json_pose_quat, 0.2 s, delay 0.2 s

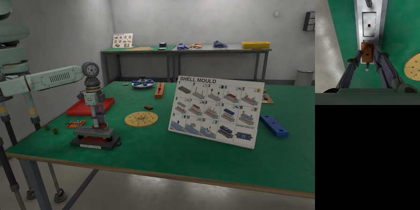R 729 -108 118, 5 -10 -99, 2 99 -10, 33. Base. Camera 1216 -896 552, -22 90 -38, 97 22 -5
{"arm": {"position": [0.729, -0.108, 0.118], "rotation": [0.024, 0.007, 0.998, -0.050], "gripper": 0.033}, "base": [0.000, 0.000, 0.000]}

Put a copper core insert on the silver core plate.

{"arm": {"position": [0.731, -0.108, 0.108], "rotation": [0.028, 0.006, 0.998, -0.050], "gripper": 0.000}}
